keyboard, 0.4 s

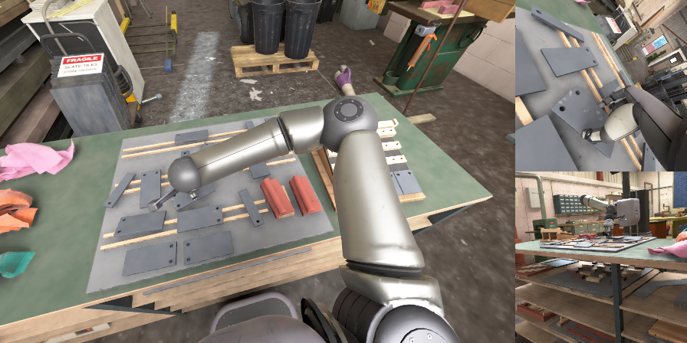R -191 481 302, 1 100 -1, -48 1 88, 31, tips 12 9 105, 13 67 105, 5 38 53, -8 36 46. Base. Head -14 53. Camera 1347, 0 80 61, 100 0 0

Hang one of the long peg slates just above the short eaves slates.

> d3 r15 w8 k1 q11 x15
